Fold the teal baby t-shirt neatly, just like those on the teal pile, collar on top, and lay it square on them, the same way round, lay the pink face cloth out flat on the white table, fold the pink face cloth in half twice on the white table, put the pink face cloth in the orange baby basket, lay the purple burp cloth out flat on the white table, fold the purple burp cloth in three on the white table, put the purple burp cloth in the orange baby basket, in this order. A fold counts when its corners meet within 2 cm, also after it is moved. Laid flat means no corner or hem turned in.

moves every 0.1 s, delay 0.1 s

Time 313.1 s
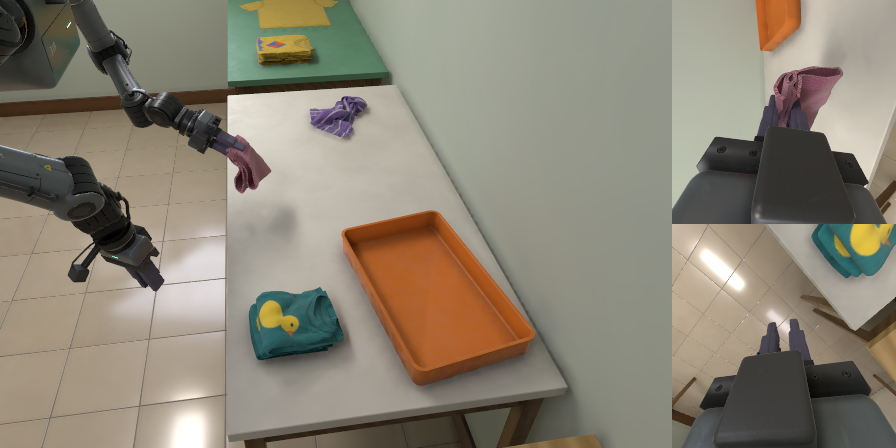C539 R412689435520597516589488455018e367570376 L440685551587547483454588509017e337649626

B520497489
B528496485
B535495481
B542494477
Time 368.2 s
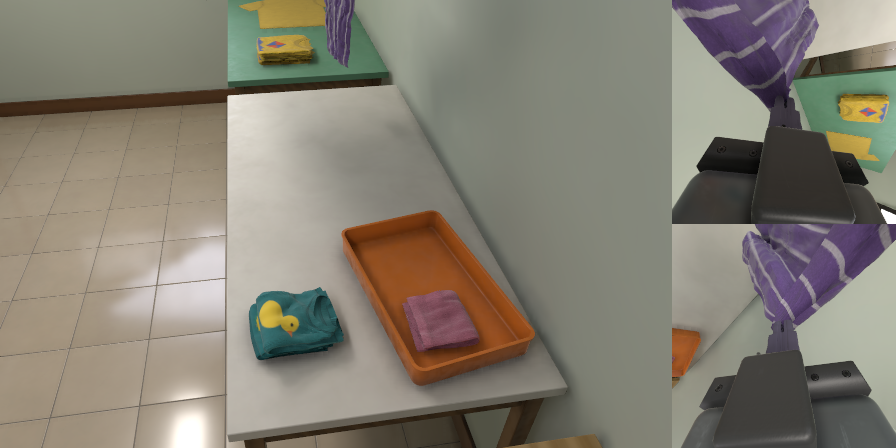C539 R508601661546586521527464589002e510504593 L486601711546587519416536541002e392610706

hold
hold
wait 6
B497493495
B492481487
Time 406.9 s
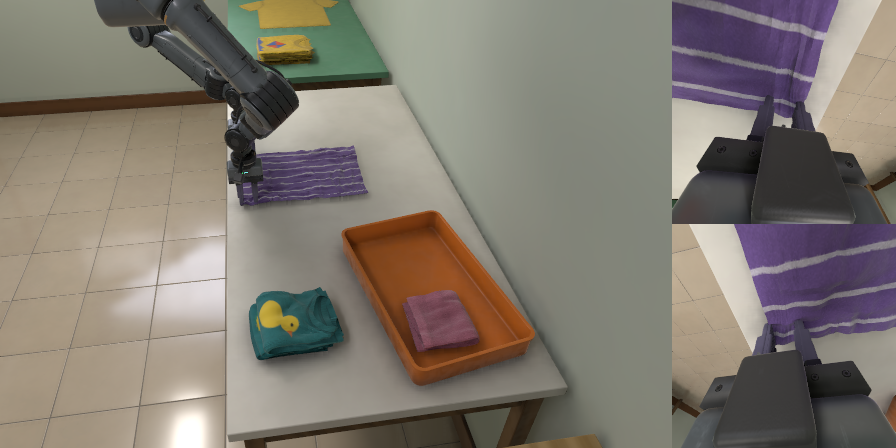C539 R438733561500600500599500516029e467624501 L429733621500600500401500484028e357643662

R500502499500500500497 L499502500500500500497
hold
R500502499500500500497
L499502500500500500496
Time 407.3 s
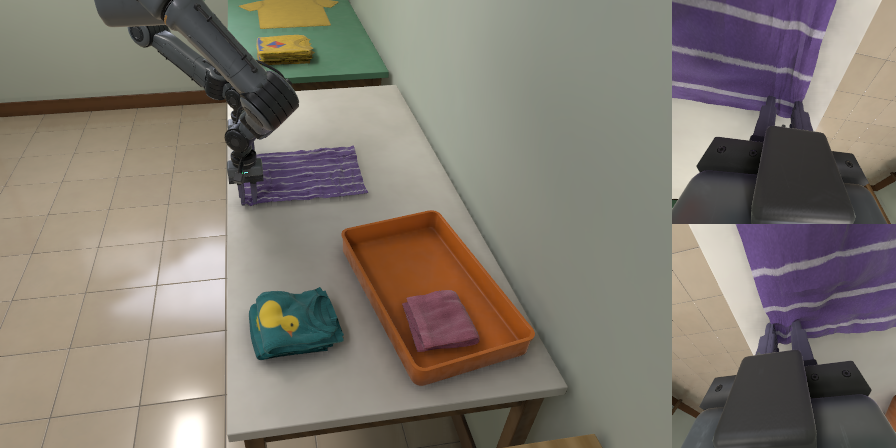C539 R438733561500600500599500516022e467624501 L429733621500600500401500484024e357643663

R500502499500500500497 L499502501500500500508
L499502501500500500497
R500502499500500500497
hold
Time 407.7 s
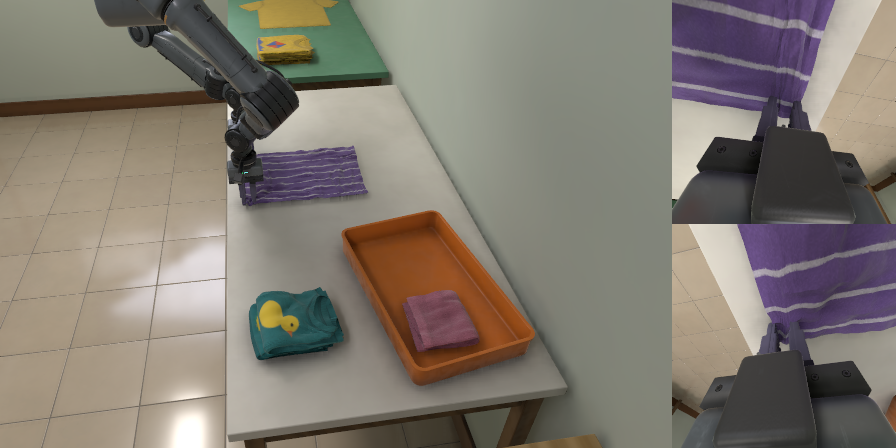C539 R438733562500600500599500516017e467624501 L429733621500600500401500485020e356643662

R499502499500500500497
hold
R499502499500500501497 L499502501501499500497
hold
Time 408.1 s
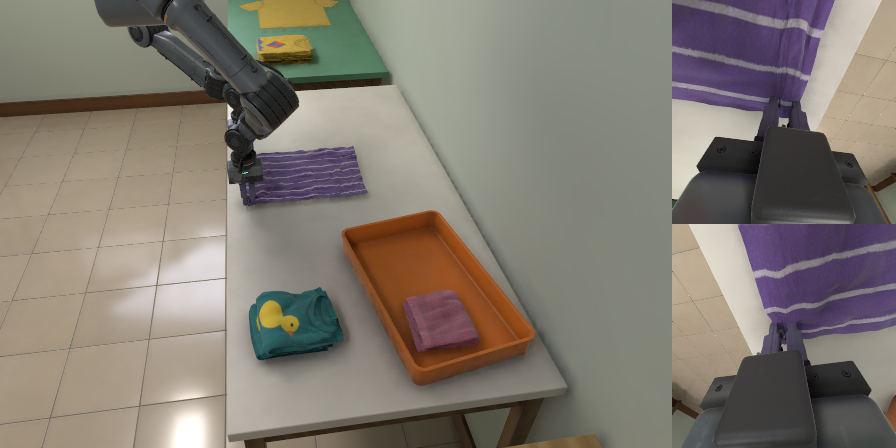C539 R438733562500600500599500516012e467624501 L429733621500600500401500485018e356643662

R500502499500500500497 L499503501500500500497
hold
R500502499499500500497 L499502501500500501497
hold
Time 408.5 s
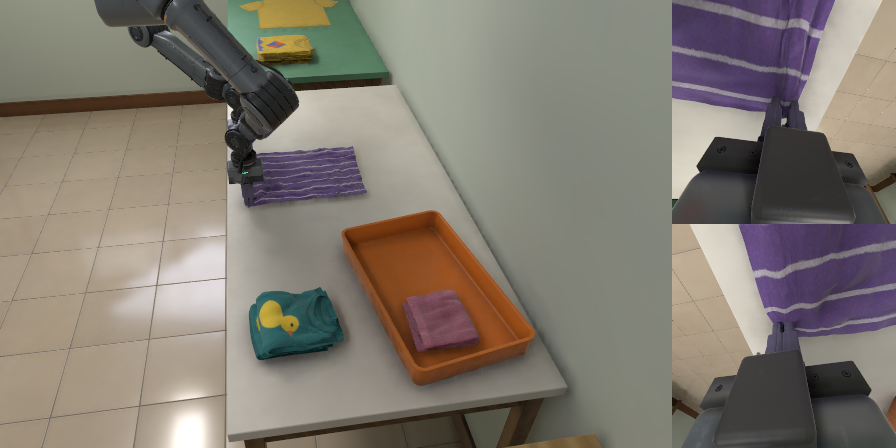C539 R438733562500600500599500516004e467624501 L429733621500600500401500484012e356643663

L499503501500500500497
hold
hold
hold
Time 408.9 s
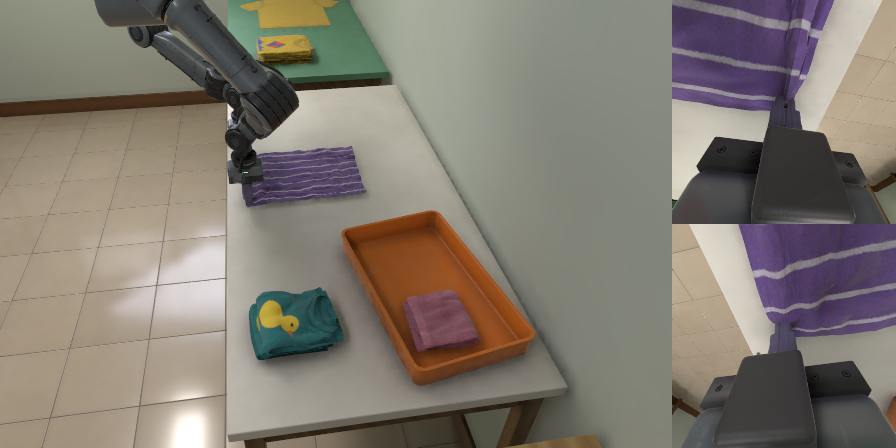C539 R438733562500600500599500516000e467624501 L429733621500600500401500484003e356643662

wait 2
R501502499 L499502501
R502502499 L500502501
R502502500 L501503501
R503502500 L502503501
R504502500 L503502502
R505502500 L503502502
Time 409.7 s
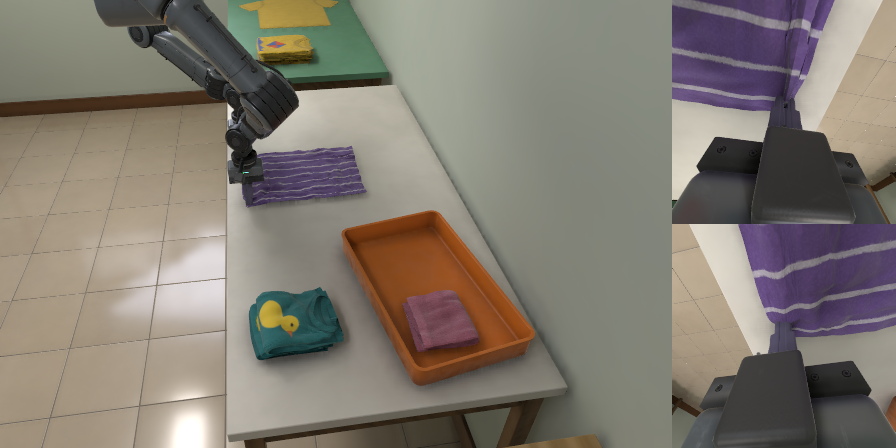C539 R438733562499600500599501516000e467624502 L429733621500600500401500484003e357643662

R505502500 L503503502
R505502500 L504503502
R505502500
R505502500 L503502502
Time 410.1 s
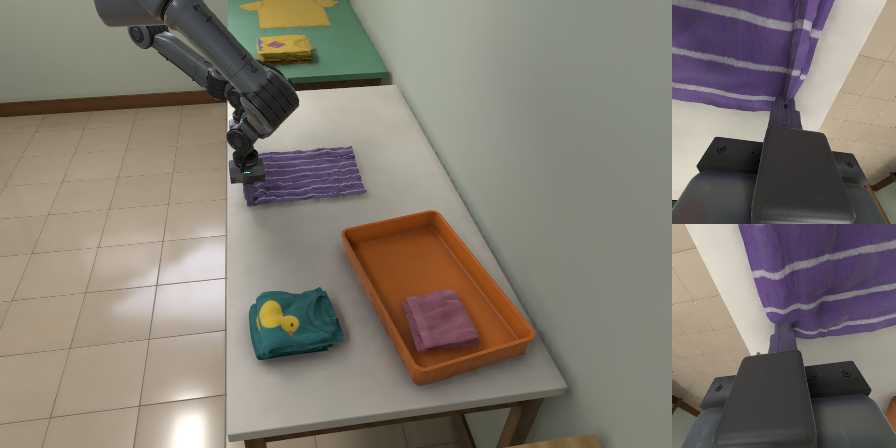C539 R439733562499600500599501516000e467624502 L430733621500600500401500484003e357644661

R505502500 L503502502
L503503501
R504502499
R504502499 L502502501
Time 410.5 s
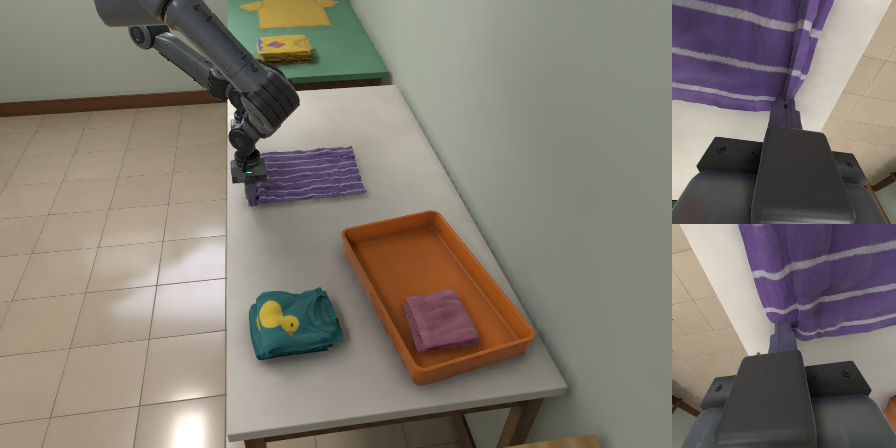C539 R440733562499600500599501516000e467623502 L431733621500600500401500484003e358644661

Le500501497
L502503502
R503502499
hold
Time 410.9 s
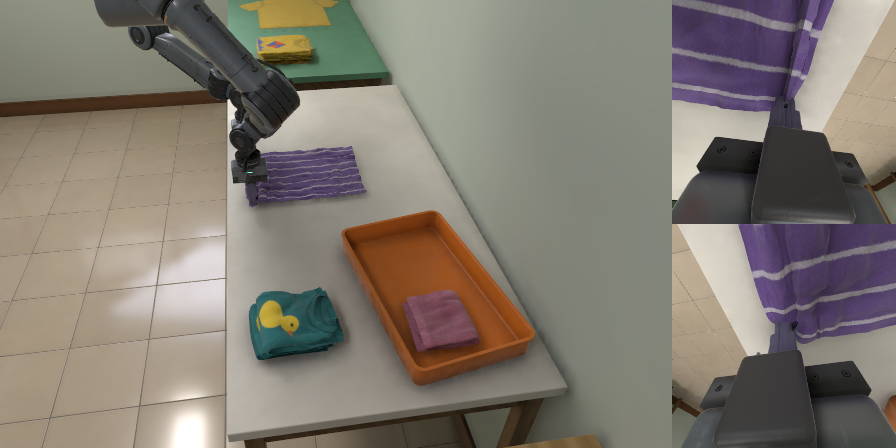C539 R441733562499600500599501516000e467623502 L432733621500600500401500484003e357644660

hold
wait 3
R503497499
R503492499
R501488500e504494498
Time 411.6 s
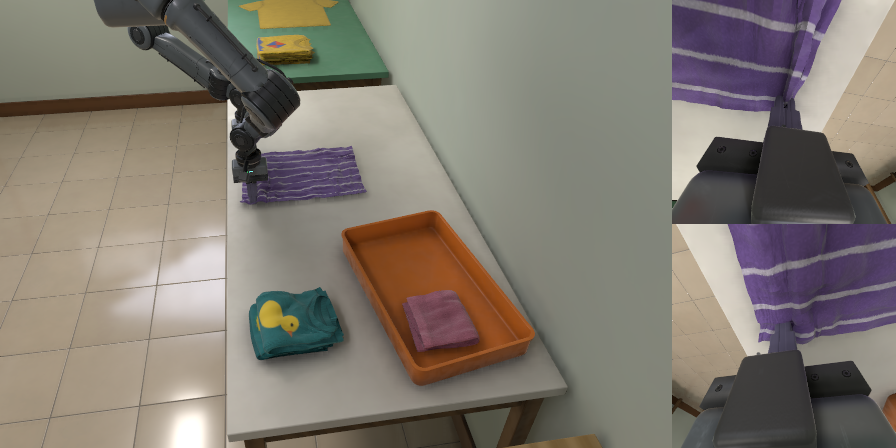C539 R441732562500600500599500516000e468623501 L432733621500600500401500484003e357644660

R500487500e505494498
R500492500
hold
hold
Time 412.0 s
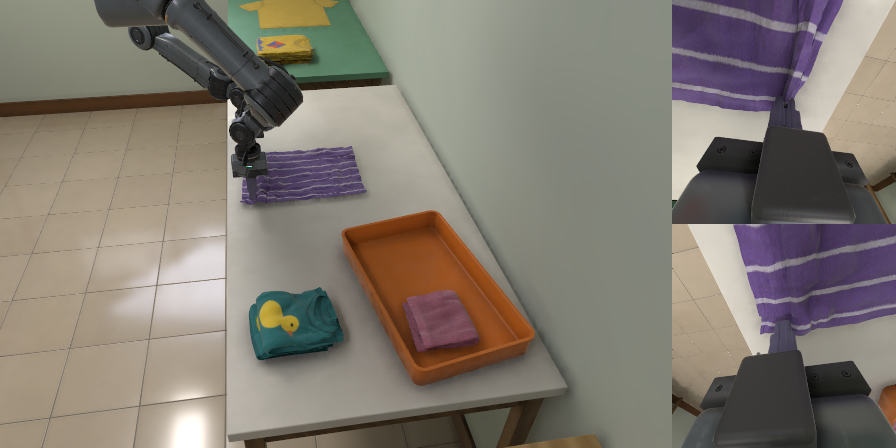C539 R441728562500600500599500516000e469621500 L432733621500600500401500484003e357644660

hold
R499497500500500500535
R498495500
R499496500
hold
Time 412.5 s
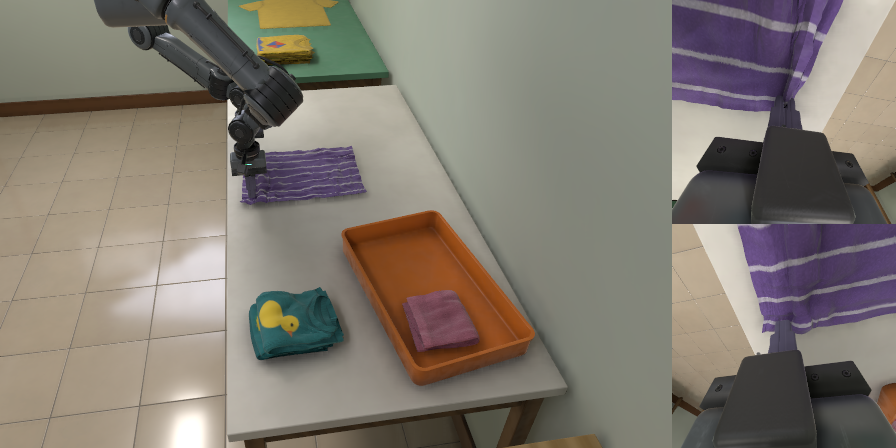C539 R441727562500600500599500516000e469621500 L432733621500600500401500484003e357644660

R501500500
hold
hold
hold
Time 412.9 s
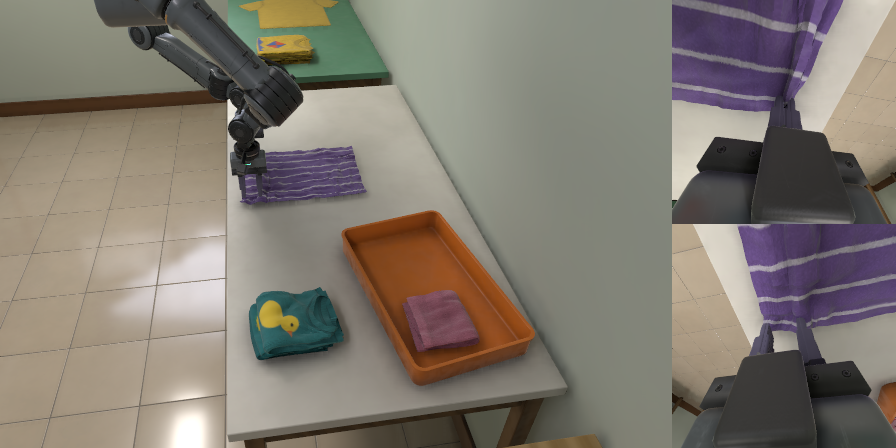C539 R441727562500600500599500516035e469621500 L432733621500600500401500484003e357644660

hold
hold
R501500500
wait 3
R499502500
R499504500
R498506501
R498508501
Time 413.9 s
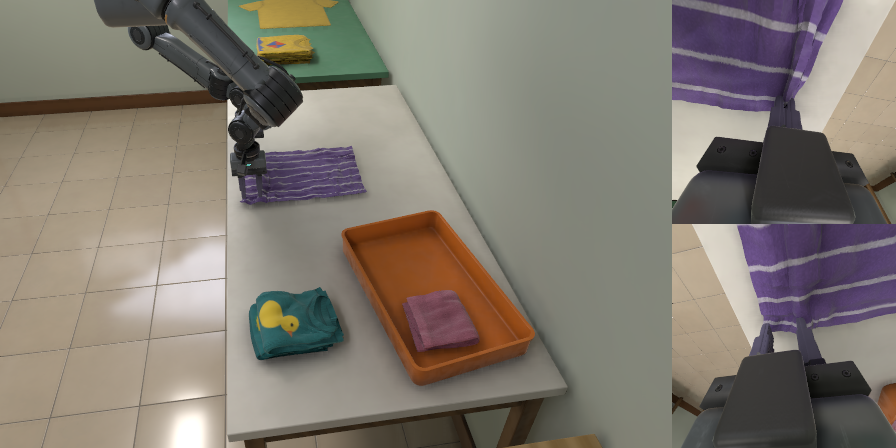C539 R441728562500600500599500516035e469621500 L432733621500600500401500484003e357644660

R498509501500500501500
R500509500
R500509500
R500508500
